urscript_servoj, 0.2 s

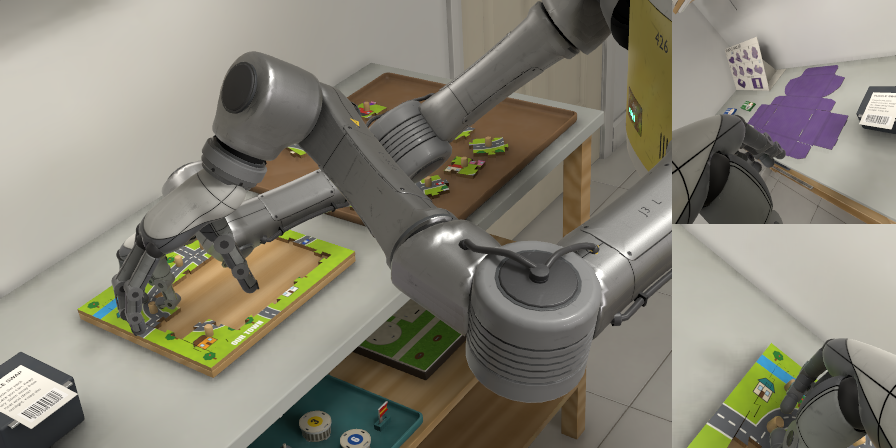R joints 50 13 -37 61 2 -85 76, 803 -179 836, 2 -2 -100, 78 -63 3, 7, tips 17 34 123, 18 67 125, 7 47 73, -11 45 66. L joints 69 56 -52 113 54 -96 78, 694 224 1111, -1 0 -100, -97 -26 1, 104, tips 9 10 133, 25 -112 135, 6 -113 135, -11 -113 131. Torso joints 732. Base. Camera 569 1200 1764, -3 -85 -52, -99 9 -10
servoj([0.8725, 0.2351, -0.6380, 1.0730, 0.0434, -1.4838, 1.3326]) # right
rq_move(238) # right
set_thumb([0.017, 0.034, 0.123]) # right
set_index([0.018, 0.067, 0.125]) # right
set_middle([0.007, 0.047, 0.073]) # right
set_ring([-0.011, 0.045, 0.066]) # right
servoj([1.2108, 0.9851, -0.9146, 1.9697, 0.9344, -1.6767, 1.3630]) # left
rq_move(0) # left
set_thumb([0.009, 0.010, 0.133]) # left
set_index([0.025, -0.112, 0.135]) # left
set_middle([0.006, -0.113, 0.135]) # left
set_ring([-0.011, -0.113, 0.131]) # left
set_torso([0.732])
set_base([0.000, 0.000, 0.0000])

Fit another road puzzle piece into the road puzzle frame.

servoj([0.8397, 0.2687, -0.6047, 1.1746, 0.0321, -1.5629, 1.3269]) # right
rq_move(218) # right
set_thumb([0.016, 0.029, 0.122]) # right
set_index([0.018, 0.072, 0.124]) # right
set_middle([0.007, 0.047, 0.079]) # right
set_ring([-0.011, 0.044, 0.069]) # right
servoj([1.2116, 0.9846, -0.9147, 1.9706, 0.9343, -1.6781, 1.3639]) # left
set_base([0.000, 0.000, -0.0002])
